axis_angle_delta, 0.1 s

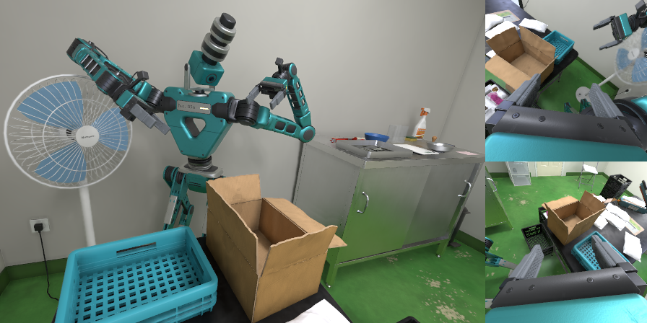R 402 40 337, 5 85 -52, 92 16 36, 94. L 144 294 424, 75 -32 -58, -35 -94 6, 94. Camera 1011 465 481, -92 -23 -32, -27 96 9

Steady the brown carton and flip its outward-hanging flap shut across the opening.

right gripper: 5.4
left gripper: 5.4
